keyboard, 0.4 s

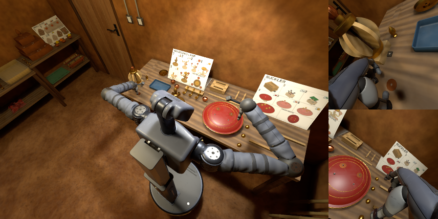R 386 853 564, 0 100 0, 61 1 79, 61, tips 15 -5 124, 15 98 126, 6 44 75, -10 40 66, -21 39 59. L -408 1126 1086, 0 100 0, 19 0 -98, 29, tips 15 -16 107, 16 -77 108, 6 -43 74, -10 -40 66, -21 -39 59. Base. Camera 1165, -10 80 59, 99 12 0

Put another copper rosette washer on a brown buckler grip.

L> d1 f26
